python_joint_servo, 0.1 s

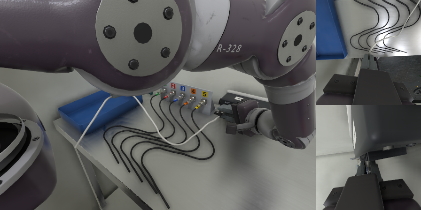R joints 31 96 -11 61 -99 -73 114, 601 -268 57, 52 79 -32, -3 -36 -93, 17. L joints -38 20 24 103 0 31 20, 350 -36 183, 1 0 -100, -32 -95 0, 4. Torso joints 807. Base. Camera 91 -386 373, 68 54 -50, 59 -81 -6
right.servo_j([0.540, 1.683, -0.184, 1.072, -1.720, -1.274, 1.994])
right.gripper.move(0.017)
left.servo_j([-0.660, 0.351, 0.427, 1.806, -0.005, 0.549, 0.341])
left.gripper.move(0.004)
torso.move(0.807)
base.move(0.000, 0.000, 0.000)

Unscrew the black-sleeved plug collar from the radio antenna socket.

right.servo_j([0.464, 1.414, -0.134, 1.373, -1.734, -0.903, 1.785])
right.gripper.move(0.000)
left.servo_j([-0.658, 0.353, 0.426, 1.804, -0.004, 0.551, 0.338])
left.gripper.move(0.000)
